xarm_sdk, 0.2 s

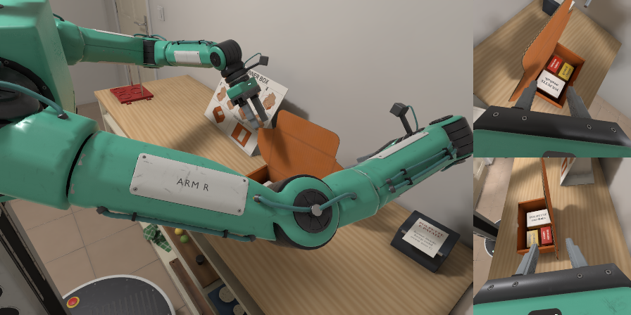R 750 -245 1061, -22 67 -71, 96 29 -1, 51. L 609 11 1088, 31 -53 -79, -79 -61 10, 55. Base. Camera 209 -625 1474, 38 73 -57, 90 -43 5
right.set_servo_cartesian([750.0, -244.5, 1061.1, -178.9, -45.0, 106.1])
right.set_gripper_position(392)
left.set_servo_cartesian([609.3, 11.2, 1087.7, 173.0, -37.5, -48.1])
left.set_gripper_position(424)
base.move(0.0, 0.0, 0.0)

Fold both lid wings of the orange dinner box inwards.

right.set_servo_cartesian([750.3, -244.8, 1060.9, -178.8, -45.0, 106.1])
left.set_servo_cartesian([637.8, 51.9, 1073.2, 175.6, -41.7, -62.3])
left.set_gripper_position(393)
